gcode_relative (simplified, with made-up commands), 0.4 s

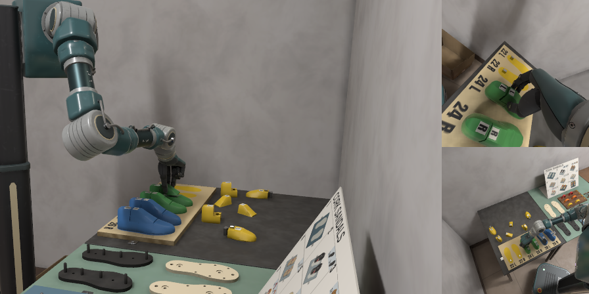R 363 -124 66, 2 0 -100, 70 72 1, 28, tips 15 25 124, 24 68 125, 7 68 125, -10 42 56, -22 42 51. Base. Camera -245 -1389 511, 53 82 -21, 85 -53 4

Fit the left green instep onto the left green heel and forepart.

G91 G1 X1.2 Y1.4 Z-6.2 A-0.2 B-0.4 C-1.5 S12.6
